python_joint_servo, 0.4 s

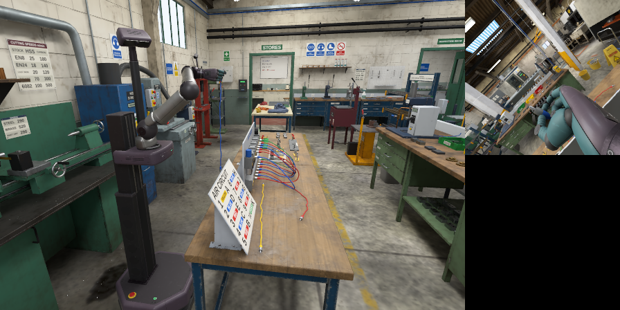R joints 5 52 118 99 47 -99 -19, 439 382 710, 64 76 -14, 77 -64 0, 1, tips 19 36 105, 19 58 107, 7 45 62, -10 44 56, -22 42 51. Torso joints 880. Base. Camera 794 -1304 709, -17 94 -31, 98 18 -2
arm.servo_j([0.080, 0.909, 2.058, 1.731, 0.828, -1.732, -0.340])
arm.gripper.move(0.001)
arm.move_thumb(0.019, 0.036, 0.105)
arm.move_index(0.019, 0.058, 0.107)
arm.move_middle(0.007, 0.045, 0.062)
arm.move_ring(-0.010, 0.044, 0.056)
arm.move_little(-0.022, 0.042, 0.051)
torso.move(0.880)
base.move(0.000, 0.000, 0.000)

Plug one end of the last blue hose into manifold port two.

arm.servo_j([0.089, 0.910, 2.068, 1.737, 0.830, -1.734, -0.341])
arm.gripper.move(0.000)
arm.move_thumb(0.022, 0.057, 0.092)
arm.move_index(0.023, 0.036, 0.092)
arm.move_little(-0.022, 0.042, 0.050)
base.move(-0.007, -0.038, 0.000)
